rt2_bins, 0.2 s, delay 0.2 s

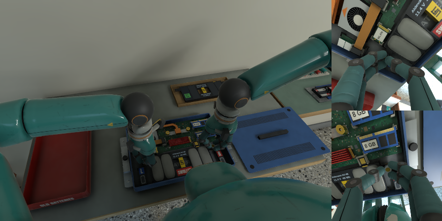R 329 -114 42, 0 1 -100, -19 -98 -1, 5, tips 0 -12 145, 12 11 147, -12 9 146. L 328 115 47, 0 0 -100, -88 -48 0, 0, tips 0 5 144, 12 -8 147, -12 -7 146. Base. Camera 49 127 592, 63 -17 -76, -24 -97 2

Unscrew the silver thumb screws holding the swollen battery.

0 127 127 128 128 127 211 255 128 128 128 128 129 128 128 128 128 129 128 128 127 126 212 255 128 128 128 128 128 128 128 128 128 128 128 128
